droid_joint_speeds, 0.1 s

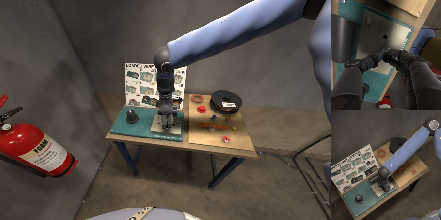R joints 115 11 -114 119 -63 16 -1, 572 72 76, -5 -2 -100, -96 -29 6, 14, tips 0 -18 176, 15 18 178, -15 19 178. Torso joints 605. Camera 137 9 613, 70 11 -71, 15 -99 0

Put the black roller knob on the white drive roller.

[-0.15, 0.15, 0.18, 0.03, -0.13, -0.09, 1.72, 1.00, 0.000, 0.000, 0.000, 0.000, -0.012, -0.007, 0.000, -0.018, -0.001, 0.001]
